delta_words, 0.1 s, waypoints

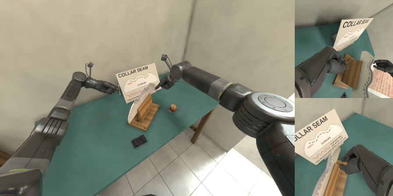R 55 386 553, -66 75 5, 41 30 86, 1, tips 15 35 124, 16 58 125, 6 44 74, -10 41 66, -22 39 60. L -199 399 562, 93 25 -25, -6 -59 -80, 0, tips 15 -40 125, 17 -53 126, 6 -44 70, -10 -41 63, -22 -39 57. Base. Head 14 35. Camera 577, -1 65 76, 100 2 0

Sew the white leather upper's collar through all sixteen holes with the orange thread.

R near 1 tipleft 1 open 1t500500500i500500500m499500500r500500500l500500499 L right 46 up 3 away 14 tipnear 2 ccw 3 tipright 14t501495499i500504498m500500500r500500500l500500500 B500500500 E497501
